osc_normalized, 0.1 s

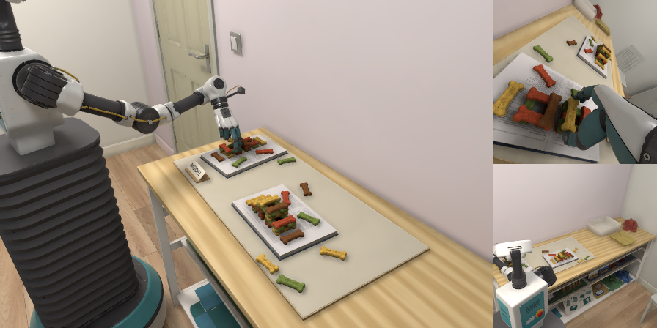R 584 -309 63, 0 0 -100, -31 -95 0, 68, tips 16 15 124, 24 91 125, 4 104 125, -10 43 56, -22 42 51. Base. Camera -238 -1332 734, 56 65 -51, 74 -68 -5

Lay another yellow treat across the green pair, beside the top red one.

[-0.005, 0.002, -0.025, 0.000, 0.000, 0.000, -0.10, 0.000, 0.000, 0.000, 0.000, 0.000, 0.000, 0.000, 0.000, 0.000, 0.000, 0.000, 0.000, 0.000, 0.000, 0.000, 0.000, 0.000, 0.000]
